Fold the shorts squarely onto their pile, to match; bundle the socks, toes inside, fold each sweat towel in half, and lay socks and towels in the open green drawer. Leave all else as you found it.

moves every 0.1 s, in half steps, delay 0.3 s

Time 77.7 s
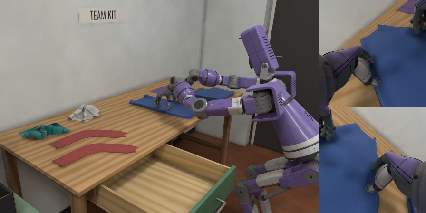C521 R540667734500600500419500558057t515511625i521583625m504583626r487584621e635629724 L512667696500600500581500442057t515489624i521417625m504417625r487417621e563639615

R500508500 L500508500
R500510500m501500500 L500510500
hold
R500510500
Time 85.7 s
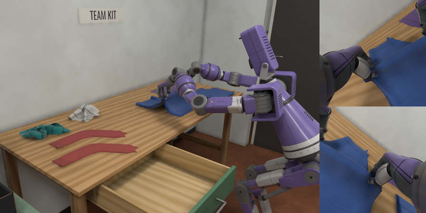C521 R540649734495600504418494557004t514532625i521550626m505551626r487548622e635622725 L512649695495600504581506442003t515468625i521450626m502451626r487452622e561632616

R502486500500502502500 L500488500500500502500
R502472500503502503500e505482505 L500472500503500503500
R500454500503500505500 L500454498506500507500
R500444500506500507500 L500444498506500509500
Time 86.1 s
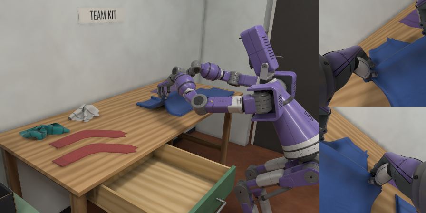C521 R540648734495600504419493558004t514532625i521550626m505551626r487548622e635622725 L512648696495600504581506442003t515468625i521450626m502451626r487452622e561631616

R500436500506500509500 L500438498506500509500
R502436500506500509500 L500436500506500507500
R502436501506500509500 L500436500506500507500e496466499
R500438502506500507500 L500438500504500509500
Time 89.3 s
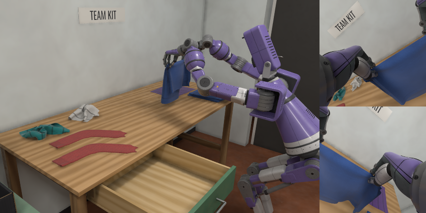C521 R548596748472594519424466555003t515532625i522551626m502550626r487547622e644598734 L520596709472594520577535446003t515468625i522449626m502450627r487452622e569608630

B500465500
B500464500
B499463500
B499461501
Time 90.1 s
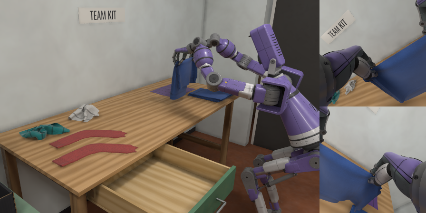C521 R566596772472594519424466555003t515532625i522551626m502550626r487547622e661598759 L538596734472594520577535446003t515468625i522449626m502450627r487452622e587608654

B499459500
Rt505539482 B499459500
B499461500
B499462501
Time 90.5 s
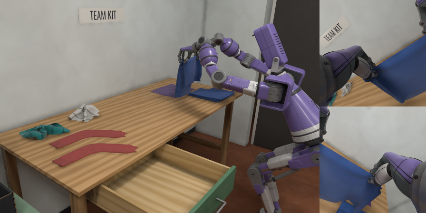C521 R576596786472594519424466555003t515532625i522551626m502550626r487547622e671598773 L548596748472594520577535446003t515468625i522449626m502450627r487452622e597608668

B500463501
B500463500
B499465500
B499467500
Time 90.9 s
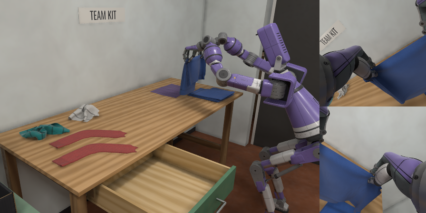C521 R584596798472594519423466555003t515532625i522551626m502550627r487547622e680598786 L556596759472594520577535446003t515468625i522449626m502450627r487452622e606608681

B499469500
B499471500
B500474500
B500476500
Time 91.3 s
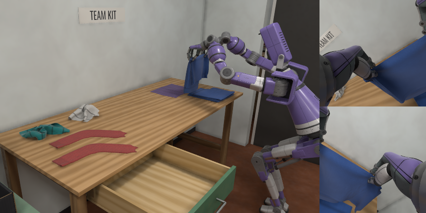C521 R592596809472594519423466555003t515532625i522551626m502550627r487547622e688598798 L564596770472594520577535446003t515468625i522449626m502450627r487452622e614608693

B500478500
B499481501
B499485501
B500488500
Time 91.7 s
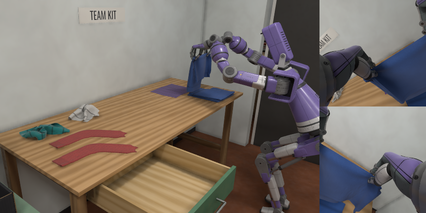C521 R599596819472594519423466555003t515532625i522551626m502550627r487547622e694598806 L571596780472594520577535446003t515468625i522449626m502450627r487452622e620608701

B500491500
B500494500
hold
hold
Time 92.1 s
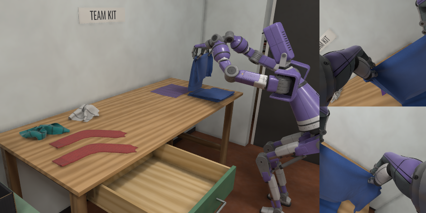C521 R601596822472594519423466554003t515532625i522551626m502550627r487547622e697598810 L573596784472594520577535446003t515468625i522449626m502450627r487452622e623608706

hold
hold
hold
hold
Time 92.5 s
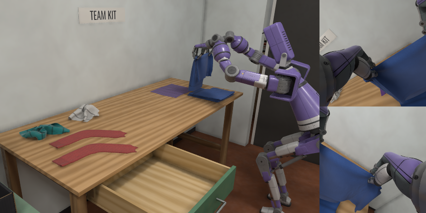C521 R601596822472594519423466554003t515532625i522551626m502550627r487547622e698598811 L574596784472594520577535446003t515468625i522449626m502450627r487452622e624608706

hold
hold
hold
hold
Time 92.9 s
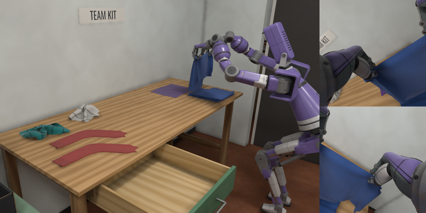C521 R601596823472594519423466554003t515532625i522551626m502550627r487547622e698598811 L574596784472594520577535446003t515468625i522449626m502450627r487452622e624608706

hold
hold
hold
hold
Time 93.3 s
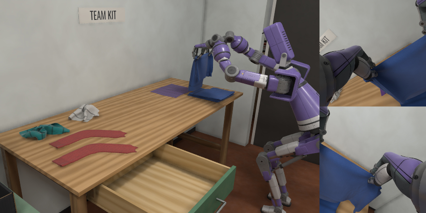C521 R601596823472594519423466554003t515532625i522551626m502550627r487547622e698598811 L574596784472594520577535446003t515468625i522449626m502450627r487452622e624608706

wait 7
R501508504 L499506506
R500518510 L499516513
R504530516 L502528518
R508538515502500500500 L506536517
R515538503 L515536505
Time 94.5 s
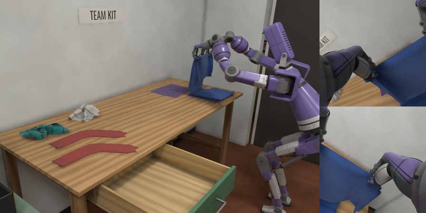C521 R601598823472594519423466554003t515532625i522551626m502550627r487547622e698599812 L573598785472594520577535446003t515468625i522449626m502450627r487452622e624609707

R522536489502500501500 L522536489500502502500
R528530481 L528530479
R532530478500500502500 L531530476502500501500
R532532478500500502500 L532530478
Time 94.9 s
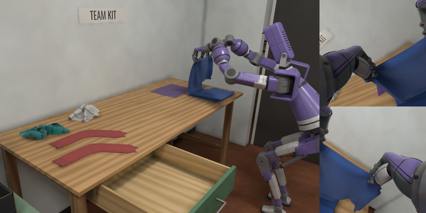C521 R603605825472594520423465554003t515532625i522551626m502550627r487547622e701605816 L576605787471594520577535446003t515468625i522449626m502450627r487452622e623615705

R530534479503500503500 L528534479502500501500
R526536480503500503500e527522518 L526536480503500503500
R527536482 L526538480
R527536482500500502500 L527536482501500504500
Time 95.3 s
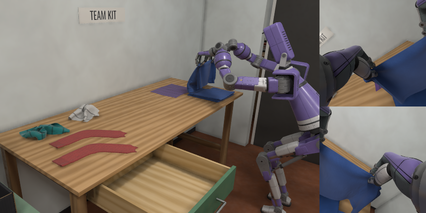C521 R610611820470593521424463554003t515532625i522551626m502550627r487547622e707611820 L582611782470593522576537446003t515468625i522449626m502450627r487452622e621624700

R528536481503500503500 L527534482501500504500
R528534481503500503500 L528534479503500503500
R530532477503500503500 L531534476503500503500e499528467
R531530476503500503500 L532532478503500503500
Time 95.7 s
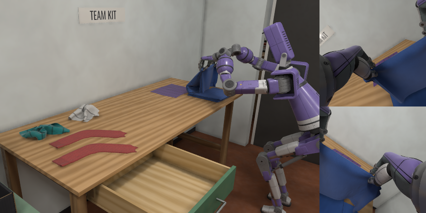C521 R615619816468592523425460553003t515532625i522551626m502550627r487547622e712616824 L587619778467592523575540447003t515468625i522449626m502450627r487452622e621632694

R532528478503500505500 L532528478503500503500
R527524484 L527522482503500503500
R520516487503500503500 L519516485
R510508491 L508508492500500502500
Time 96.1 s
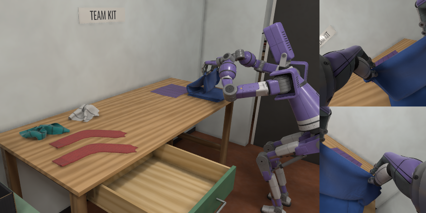C521 R622625812465590525427457552003t515533625i522551626m502550627r487547622e717621826 L594626774465590525573544448003t515467625i522449626m502450627r487452622e621638687

R503502497500500500500 L503502497
hold
hold
hold
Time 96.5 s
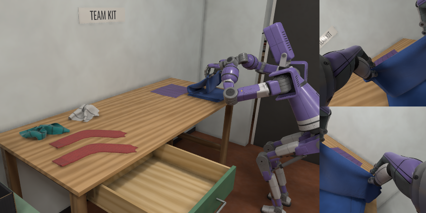C521 R625628809463589527428454552003t515533625i522551626m502550627r487547622e718623826 L597629771463589526572546448003t515467625i522449626m502450627r487452622e621641685

hold
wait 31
R507504494500500502500e507496503 L505504495502500501500
R514508489503500503500 L512508491503500503500
R521512483505500505500 L523512482503500505500
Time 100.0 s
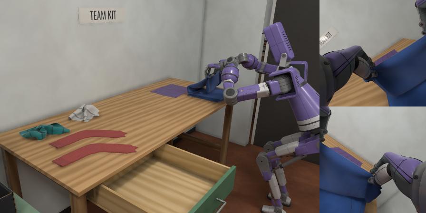C521 R625628810463589526427455552003t515533625i522551626m502550627r487547622e718623826 L597628771463589526572545448003t515467625i522449626m502450627r487452622e621641685

R527516482503500505500 L528516479503500505500
R530520479503500505500 L530520479505500505500
R528522479506500507500 L528522481506500507500
R528524479506500507500 L527524482504500507500
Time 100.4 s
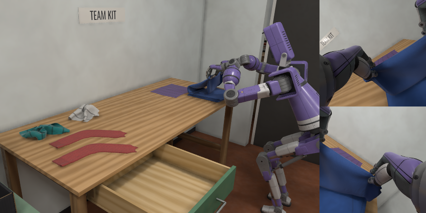C521 R629631806460587528429451551003t515533625i522551626m502550627r487547622e721624827 L601631768460587529571549449003t515467625i522449626m502450627r487452622e622644681

R527526482506500507500 L526524480504500507500
R527528482506500507500 L527526482506500507500
R525530482506500507500 L525528482506500507500
R523530482504500507500e515516501 L523530482504500507500e510518471
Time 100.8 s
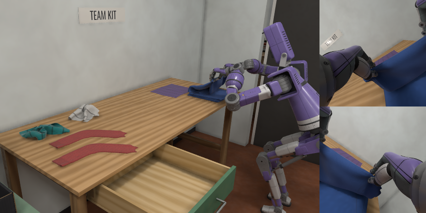C521 R635636802455583532432445548003t515533625i522551626m502550627r487547622e724628828 L607636764455583532568555451003t515467625i522449626m502450627r487452622e624649676

R523530484504500507500 L523532484504500507500e510518473
R518524488505500505500 L518526488505498505500e510516479
R512518491503500503500 L512520491503500503500e509514486
R505510497 Le506508490
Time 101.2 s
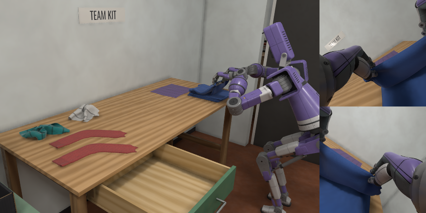C521 R640642799451580535435440546003t515533625i522551626m502550627r487547622e727632828 L612642760451580535565560454003t515467625i522449626m502450627r487452622e626654670

hold
R500500500
hold
L502500500
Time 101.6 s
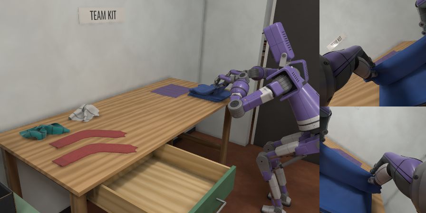C521 R641644798450579535436439546003t515533625i522551626m502550627r487547622e728634828 L613644760450579536564561454003t515467625i522449626m502450627r487452622e628656668

hold
L500500500
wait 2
R503504497503500503500 L503506497503500503500
R509510494505500505500 L509512494505500505500
R514520491506500507500 L514520489506500507500
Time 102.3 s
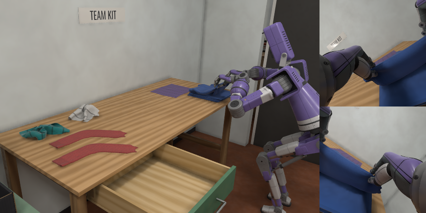C521 R641644798450579535435439546003t515533625i522551626m502550627r487547622e728634828 L613644760450579536564561454003t515467625i522449626m502450627r487452622e628656668

R518524490506500509500 L518524488506498509500
R518528490509500510500 L518528488509498510500
R516530488509500512500 L516530488509500512500
R516532488509500512500 L516532488509500512500e519516467
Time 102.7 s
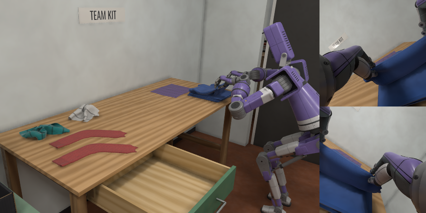C521 R643648796446575538439434543003t515533625i522551626m502550627r487547622e730638827 L615648758446575538561566457003t515467625i522449626m502450627r487452622e630659664

R516532488509500510500 L516532488507500511500
R514532491509500510500 L512532491507500511500
R512532491507500511500e509522494 L510532491509500510500
R509528494507500511500 L508528492509500510500
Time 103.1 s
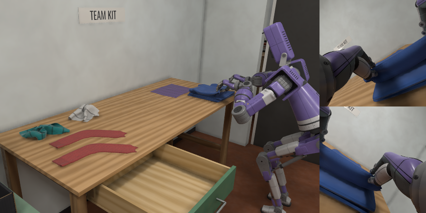C521 R646653794441569542444427539003t515533625i522551626m502550627r487547622e733644826 L618653756441569542556573461002t515467625i522449626m502450627r487452622e635663658

R505518497506500507500 L507520494506500507500
R503510497 L504512499
Li497524488
hold
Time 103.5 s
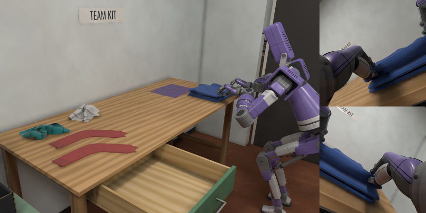C521 R648659793436561546450421535003t515533625i522551626m501550627r487547622e734648825 L620659754436561546550579465002t515466625i522448626m502450627r487452622e639667653

hold
hold
R500502500t504537483i496478489m503488493r500501500 L498502500t504464484i497523489m503512493r501500500
Rt502521493i498494497m502501498r499512502 Lt502480493i499507497m501498498r500491501
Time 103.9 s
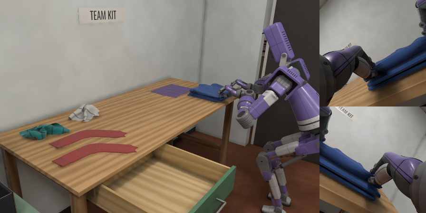C521 R649659792436561546450421535003t515533625i522551626m501550627r487547622e734648825 L621659754436561546550579465002t515466625i521448626m502450627r487452622e639667653

Rt500490500i500520502m501523501r497531502 Lt500509500i500478502m500474501r498474502
Rt500470500i500538500m502537500r500535500 Lt499530500i500463499m500464499r498458500
Rt500465500i499532499m501531499r501529498 Lt499536500i499468499m502470498r500469498
Rt500473499i499520498m502515498r503515498 Lt499531499i499480497m502486498r502484497
Rt501475497i499507498m501507498r502508498 Lt499530498m501493499r502495498
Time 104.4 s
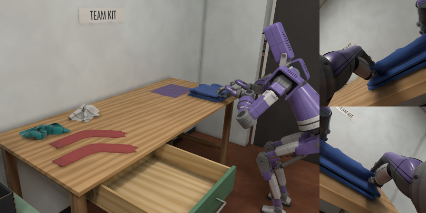C521 R649659792436561546450421535029t515526625i522570628m502571628r485575624e735648825 L620660754436561546550579465028t516471625i521429628m502427628r485427625e639667653

Rt501475497 Lt499530497
R498508500t501474497 Lt500532496
Rt501474497 Lt500532496
Rt501476497 Lt500532496
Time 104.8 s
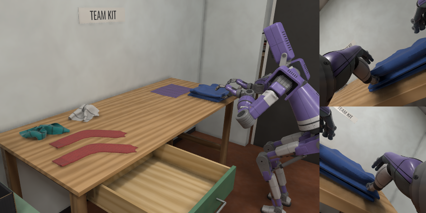C521 R649658793435561546450420535063t515513624i521590625m504590625r488591621e734648825 L620658754435560546550580466060t515485624i521409625m504410626r487409621e639667654

Rt501478496 Lt500532495
Rt501479497 Lt500532494
R499514502497500497500 L499518502495500497500t500530494
R497514503496500493500t501480497 L499518502492500494500t500527495
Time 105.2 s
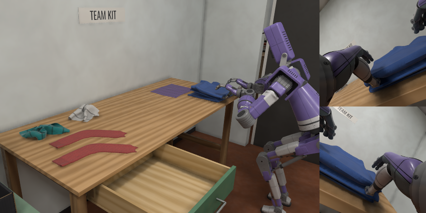C521 R649658792435561546450421535071t515505623i521591625m504591625r488591621e734648825 L621657754435560547550580466066t516490624i521409625m504409626r487409621e639667654

R497514503494500491500t501483496 L497518503490500492500t500524495
R497512503493500489500t501486497 L497516503490500490500t500521496
R499510502491500488500t502489497 L496516501489500488500t500518496
R498508500491500488500t502488498 L496512501491500488500t501516497
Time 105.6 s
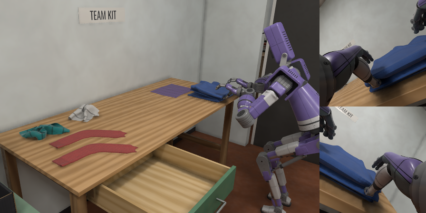C521 R649658792437564544448423537073t515503623i521591625m504591625r488591621e734647825 L621657754437564545552577463069t517493624i521409625m504409626r487409621e638666655

R498506500493500489500t501490498 L496508501491500490500t500510498
R500508500493500489500 L500498500492500492500t498493503
R500508500493502487500t501488498 L500496502491500490500t498489503e489488513
R500506500493502487500 L500496502493500489500
